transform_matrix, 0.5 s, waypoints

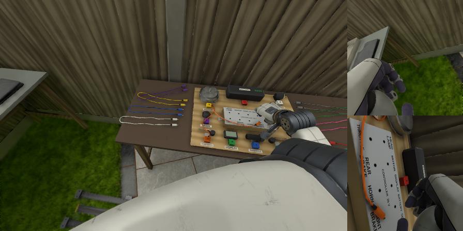R 295 -593 910, 3 -51 -86, 100 6 0, 9, tips 18 30 106, 18 65 108, 6 43 74, -10 40 67, -22 39 60. L 390 469 1136, 0 0 -100, -100 1 0, 10, tips 17 -29 107, 18 -65 108, 6 -43 74, -10 -40 66, -21 -40 59. Base. Head -22 55. Camera 117 -27 1474, 53 -22 -82, -38 -93 0
right matrix: -0.050 0.998 0.029 0.295 0.860 0.058 -0.508 -0.593 -0.508 0.000 -0.861 0.910; gripper: 0.009; thumb: 0.018 0.030 0.106; index: 0.018 0.065 0.108; middle: 0.006 0.043 0.074; ring: -0.010 0.040 0.067; little: -0.022 0.039 0.060
left matrix: -0.006 -1.000 0.004 0.390 -1.000 0.006 0.002 0.469 -0.002 -0.004 -1.000 1.136; gripper: 0.010; thumb: 0.017 -0.029 0.107; index: 0.018 -0.065 0.108; middle: 0.006 -0.043 0.074; ring: -0.010 -0.040 0.066; little: -0.021 -0.040 0.059
base: 0.000 0.000 0.000
head: -0.387 0.959

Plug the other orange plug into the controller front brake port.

right matrix: -0.029 0.999 0.035 0.293 0.650 0.046 -0.758 -0.594 -0.759 0.001 -0.651 0.851; thumb: 0.018 0.029 0.106; index: 0.018 0.064 0.107; ring: -0.010 0.041 0.066; little: -0.021 0.039 0.060
left matrix: -0.006 -1.000 0.004 0.390 -1.000 0.006 0.002 0.469 -0.002 -0.004 -1.000 1.137; index: 0.017 -0.064 0.108
